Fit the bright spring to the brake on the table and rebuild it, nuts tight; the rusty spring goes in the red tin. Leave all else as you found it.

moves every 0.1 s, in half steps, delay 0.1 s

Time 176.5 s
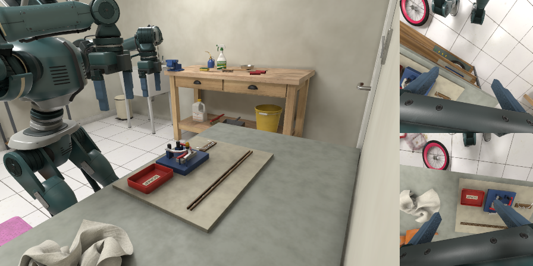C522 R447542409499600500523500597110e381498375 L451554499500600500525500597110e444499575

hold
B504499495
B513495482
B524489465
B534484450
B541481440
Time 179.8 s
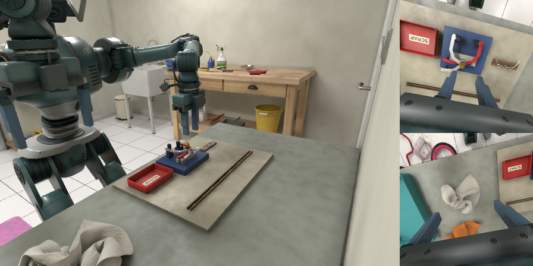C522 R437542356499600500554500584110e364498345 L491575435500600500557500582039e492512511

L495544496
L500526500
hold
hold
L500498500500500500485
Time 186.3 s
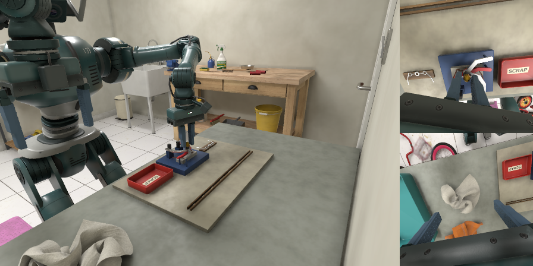C522 R437542356499600500554500584110e364498345 L489584435500600500413501451020e491512508

L500500500498616501500
L500500500500614500500
L500500500500614500500
L500500500501616502500e500500500
L500500500501616502500
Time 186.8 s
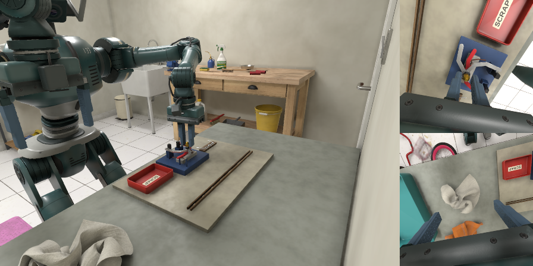C522 R437542356499600500554500584110e364498345 L489584435500600500416501554020e492514509

L500500500500616500500
L500502500500616500500
L500500500500614500500
L500500500500614500500e500498500
L500500500501616502500
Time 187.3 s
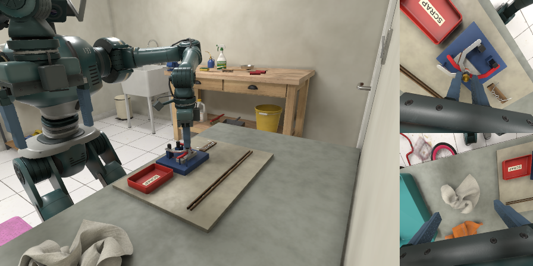C522 R437542356499600500554500584110e364498345 L489584435501600500509500600020e492515509

L500500500501616502500
L500500500500612500487
L500500500500576500500
L500500500500530500500
hold
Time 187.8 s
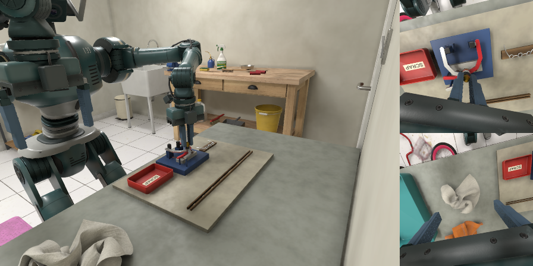C522 R437542356499600500554500584110e364497345 L489584434500600500588500548013e492516509

L501500502500496500500
L501500502500460500500
L501500502500414500500e499492496
L501500502500390500500
L501500502500384500500
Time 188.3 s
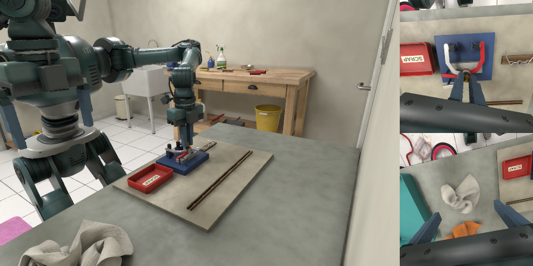C522 R437542356499600500554500584110e364497345 L489584434500600500571500571012e492515509

L501498502502384499500
L501498502502382499500
L502498503500382500500e499488498
L502498503500382500500
L502498503502382499500
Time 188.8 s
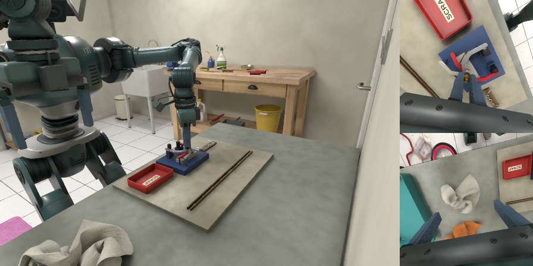C522 R437542355499600500554500584110e364498345 L489584434500600500470500595012e492514509

L502498503502382499500
L502498503502384499500
L502498503502384499500
L501498504502382499500e499488498
L501498504502382499500
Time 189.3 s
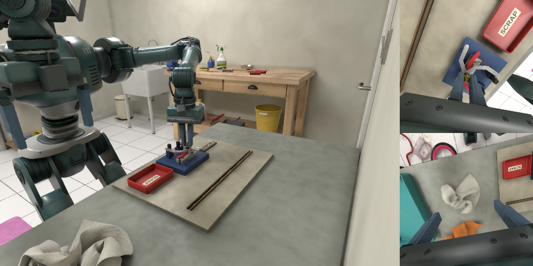C522 R437542355499600500554500584110e364498345 L489584434500600499402500518012e492513509

L501498504502382499500
L501498504503382500500
L501496504503382500500e498488494
L500496503502384499500
L500496503502384499500
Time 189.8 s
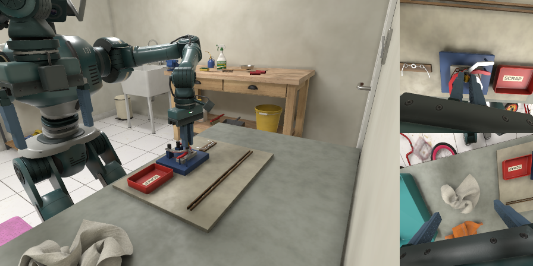C522 R438542355499600500554500584110e364498345 L489584434500600499439499421012e491511508

L500496503502382499500
L500496503502382499500
L500496503500384500500e498486497
L500496503500384500500
L500496503502386499500
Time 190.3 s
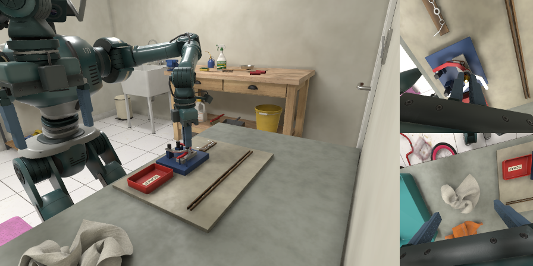C522 R438542355499600500554500584110e364498345 L489584434500600500542500409012e491509508

L500496500500422500500
L500496500500468500500
L500496500500492500500
hold
L501496502500498500510
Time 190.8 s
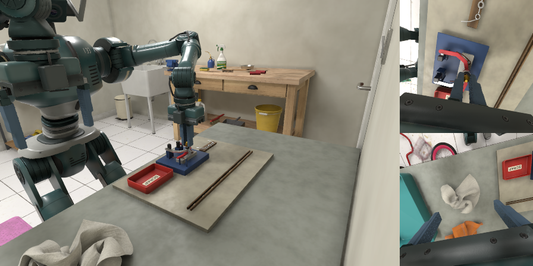C522 R438542356499600500554500584110e364498345 L489584435500600500584500446012e491508507

L501496502500500500508
hold
hold
L499502498500502500500
L497502500500538500500
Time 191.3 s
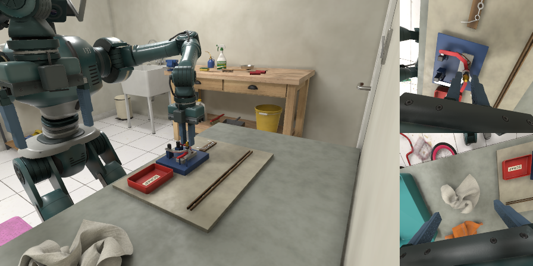C522 R438542356499600500554500584110e364498345 L489583435500600500584500446020e491508508

L498504501500586500500
L501504502500610500500
L500502500500614500500e500502497
L500500500500614500500
L500498500500616500500
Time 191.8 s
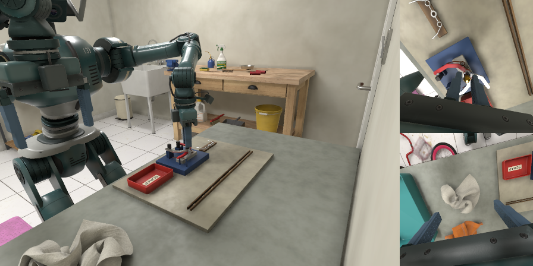C522 R438542356499600500554500584110e364497345 L489584435500600500515500401020e491510508

L500500500500616500500
L500500500500616500500
L500500500500616500500
L500500500500616500500e500502500
L500500500500614500500
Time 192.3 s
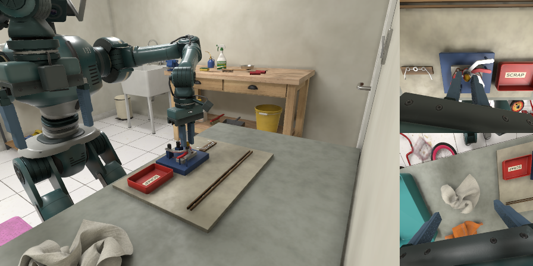C522 R437542356499600500554500584110e364497345 L489584435500600500419500442020e492512508

L500500500500614500500
L500502500501616502500
L500500500501616502500
L500500500500616500500e500500500
L500500500500614500500
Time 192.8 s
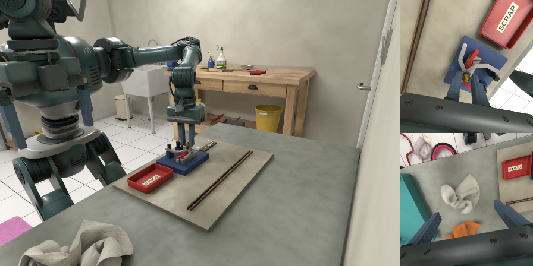C522 R437542356499600500554500584110e364498345 L489584435500600500411500545020e492514508

L500500500500614500500
L500500500500616500500
L500500500501616502500
L500500500501616502500e500500500
L500500500500616500500
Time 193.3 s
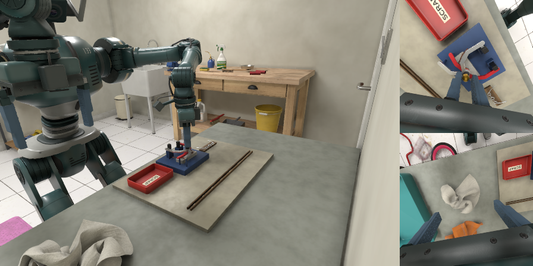C522 R437542356499600500554500584110e364498345 L489584435500600500499500600020e492515509

L500500500500614500500
L500500500501614502500
L500500500501612502487
L500500500500576500500e500498500
L501500502500530500500
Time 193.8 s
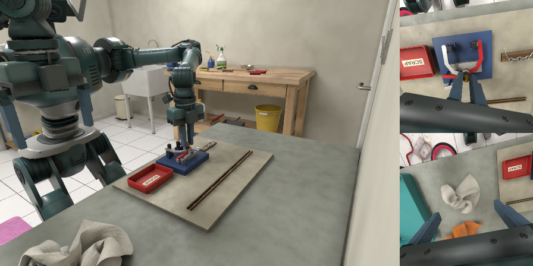C522 R437542356499600500554500584110e364498345 L489584434500600500586500552013e492516509

L501500502500506500500
L501500502500496500500
L501500502500460500500
L501500502500414500500
L501500502500390500500
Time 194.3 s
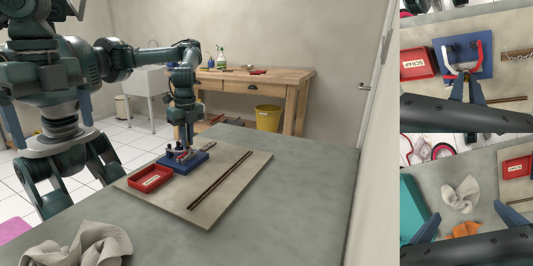C522 R437542356499600500554500584110e364497345 L489584434500600500578500563012e492515509

L503500500502384499500e499490498
L503498500502382499500
L502498503502382499500
L502498503499382498500
L502498503500382497500
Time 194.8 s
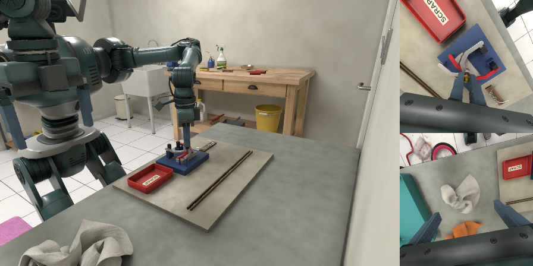C522 R437542355499600500554500584110e364498345 L489584434500600500481500598012e492514509

L502498503502382499500e499488498
L502498503502382499500
L502498503502382499500
L502498503502382499500
L502498503502382499500
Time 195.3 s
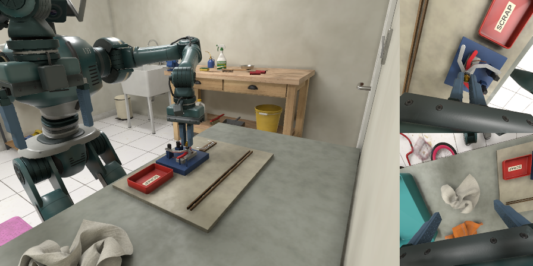C522 R438542355499600500554500584110e364498345 L489584434500600499404500529012e492513508

L501498504502382499500e499488498
L501498504502382499500
L501498504502382499500
L501496504502382499500
L500496503502382499500
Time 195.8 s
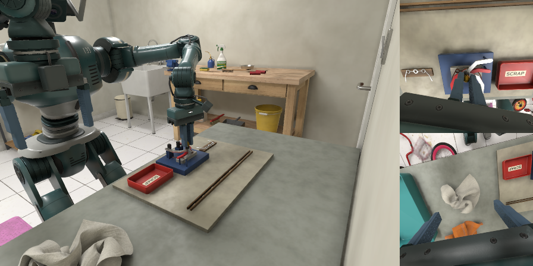C522 R438542355499600500554500584110e364497345 L489584434500600499430500428012e492512508

L500496503502382499500e498486497
L500496503500382500500
L500496503500384500500
L500496503502384499500
L500496503502382499500e498486497
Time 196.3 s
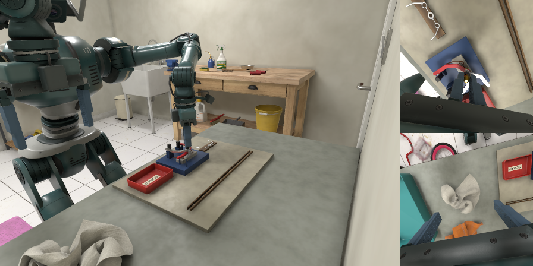C522 R438542355499600500554500584110e364498345 L489584434500600499531499405012e491510508

L498496501500384500500
L500496500500422500500
L500496500500468500500
hold
hold
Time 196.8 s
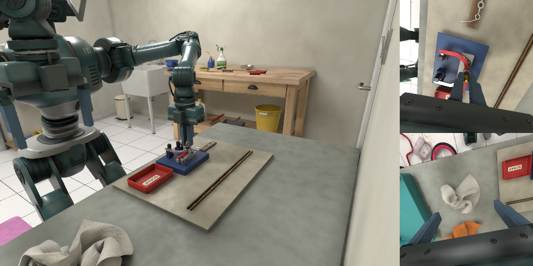C522 R438542356499600500554500584110e364498345 L489584435500600500584500446012e491508507

L500496500500500500510
L500496500500500500508
hold
hold
L500502500500502500500
L498502501500538500500
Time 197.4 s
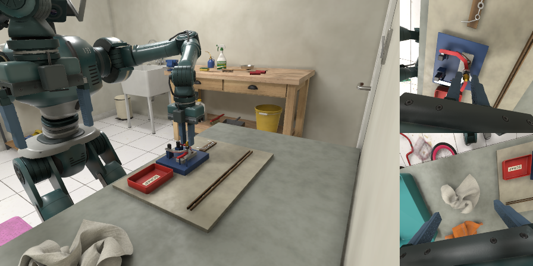C522 R437542356499600500554500584110e364498345 L489583435500600500584500446020e491508507

L498504501501586502500
L501504502501610502500e500504497
L502502499500614500500
L500500500500614500500
L498500501500616500500
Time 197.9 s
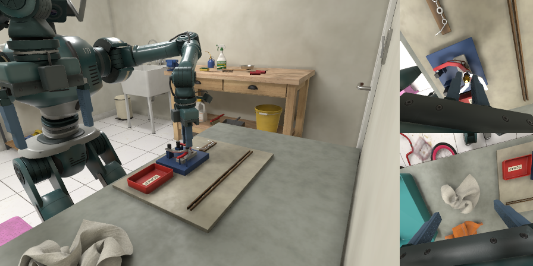C522 R437542356499600500554500584110e364498345 L489584435500600500525500403020e491509507

L500500500500616500500
L500500500500616500500
L500500500500616500500e500500500
L500500500500616500500
L500500500501614502500
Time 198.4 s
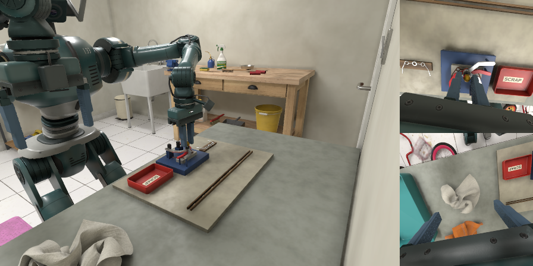C522 R437542356499600500554500584110e364498345 L489584435501600500426501433020e491511508

L500500500501614502500
L500500500498616501500
L500500500498616501500
L500500500500616500500e500500500
L500500500501614502500
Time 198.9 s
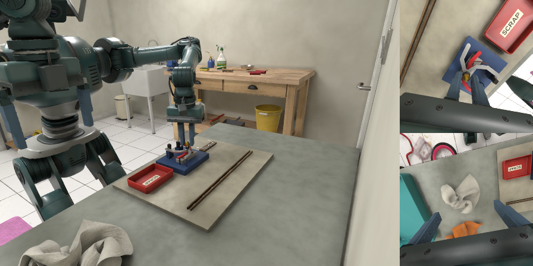C522 R437542356499600500554500584110e364498345 L489584435500600500406500535020e492513509

L500500500501614502500
L500500500500616500500
L500500500500616500500
L500500500500616500500e500500500
L501500502500616500500
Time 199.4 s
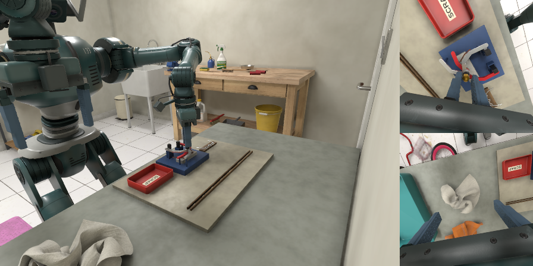C522 R437542356499600500554500584110e364498345 L489584435500600500488500599020e492515509

L500500500501614502500
L500500500501614502500
L500500500500612500487
L500500500500576500500e500500500
L500500500500532500500
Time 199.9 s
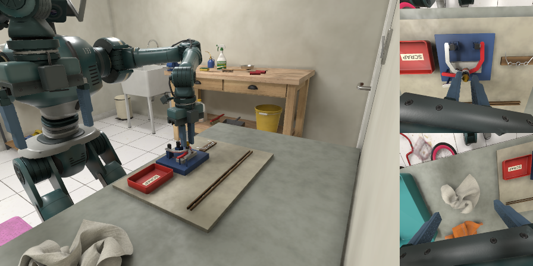C522 R437542356499600500554500584110e364498345 L489584435500600500582500558020e492516509

L503500500500506500500
L503500500500496500500
L503500500500460500500
L503500500500414500500
L503500500500388500500e499492496
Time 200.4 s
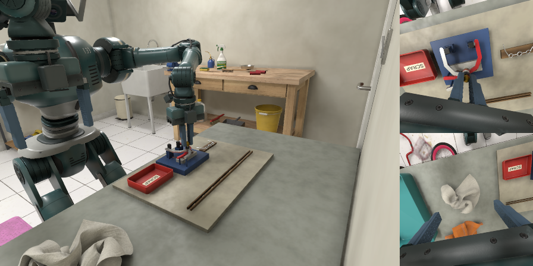C522 R437542356499600500554500584110e364498345 L489584435500600500583500556012e492516509

L503500500502382499500
L503498500500382497500
L504498502500382497500
L504498502502382499500
L504498502502382499500e499488498
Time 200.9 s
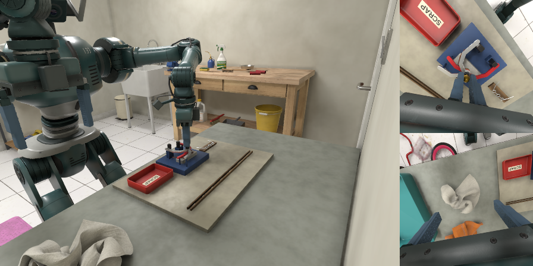C522 R437542355499600500554500584110e364498345 L489584434500600500492500600012e492515509

L502498503500382497500
L502498503500382497500
L502498503502382499500
L502498503502382499500
L502498503502382499500e499490498
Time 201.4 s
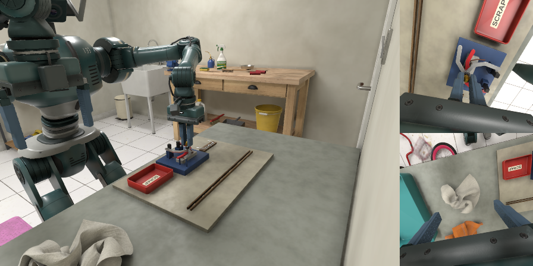C522 R437542355499600500554500584110e364498345 L489584434500600500408500539012e492513508

L501498504502382499500
L501498504502382499500
L501498504502382499500
L501496504502382499500e498488501
L500496503502382499500
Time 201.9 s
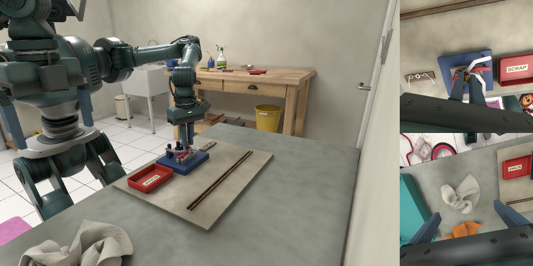C522 R438542355499600500554500584110e364498345 L489584434500600499423500436012e492512508

L500496503502382499500
L500496503502382499500
L500496503502382499500e498484497
L500496503500384500500
L498496501500384500500
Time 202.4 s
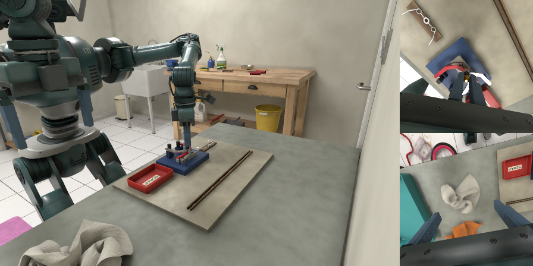C522 R438542355499600500554500584110e364497345 L489584434500600500521500402012e491509508

L498496501502386499500
L498496501500422500500
L500496500500468500500
hold
hold
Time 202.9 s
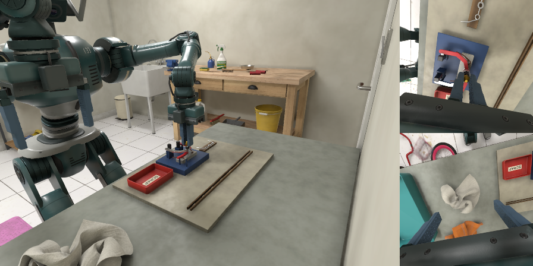C522 R438542356499600500554500584110e364497345 L489584435500600500584500446012e491508507

L500496500500502500510
L500496500500500500508
hold
hold
L500502500500504500500
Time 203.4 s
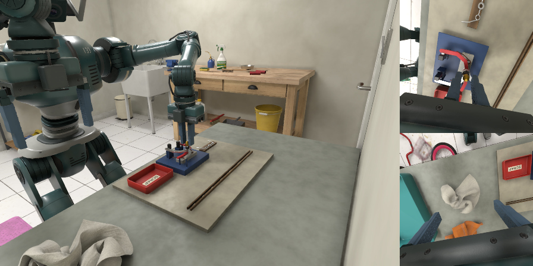C522 R437542356499600500554500584110e364497345 L489583435500600500585500447020e491508507

L498502501500540500500
L498504501501586502500e500502500
L500504500501610502500
L502500499500614500500
L500500500500614500500
